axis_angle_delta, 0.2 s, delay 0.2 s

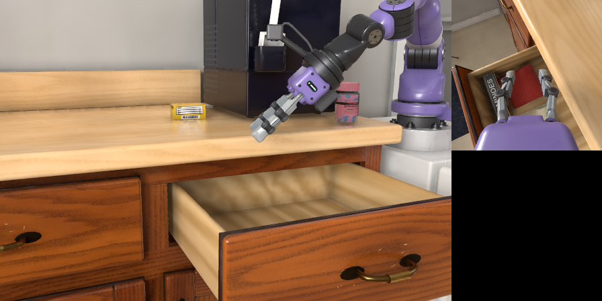R 483 162 944, 65 -29 -70, -38 -92 3, 44. Camera 785 763 1061, -37 -90 -22, -93 38 0

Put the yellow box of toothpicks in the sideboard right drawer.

position: 0.5 -9.3 4.2; rotation: -0.16 -0.26 -0.95 13.9
